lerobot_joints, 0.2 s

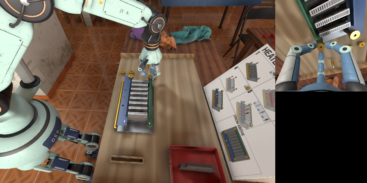R joints -26 32 77 -5 62 -99, 508 246 101, 0 0 -100, -61 80 -1, 26, tips 0 -21 147, 18 10 146, -19 10 146. Torso joints 217. Base. Camera 488 -250 566, -6 63 -77, 100 5 -3
{"j1.pos": -25.7, "j2.pos": 32.0, "j3.pos": 77.3, "j4.pos": -5.3, "j5.pos": 61.7, "j6.pos": -99.5, "grip.pos": 18, "thumb_x.pos": 0.0, "thumb_y.pos": -21.1, "thumb_z.pos": 146.8, "index_x.pos": 18.1, "index_y.pos": 10.4, "index_z.pos": 146.2, "middle_x.pos": -18.6, "middle_y.pos": 10.4, "middle_z.pos": 146.3, "t1.pos": 217.5, "forward.pos": 0.0, "left.pos": 0.0, "turn_left.pos": 0.0}

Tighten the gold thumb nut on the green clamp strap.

{"j1.pos": -25.6, "j2.pos": 32.0, "j3.pos": 77.5, "j4.pos": -5.2, "j5.pos": 61.3, "j6.pos": -126.5, "grip.pos": 19, "thumb_x.pos": 0.0, "thumb_y.pos": -20.5, "thumb_z.pos": 146.6, "index_x.pos": 17.9, "index_y.pos": 10.2, "index_z.pos": 145.9, "middle_x.pos": -18.2, "middle_y.pos": 10.4, "middle_z.pos": 146.0, "t1.pos": 217.5, "forward.pos": 0.0, "left.pos": 0.1, "turn_left.pos": 0.0}
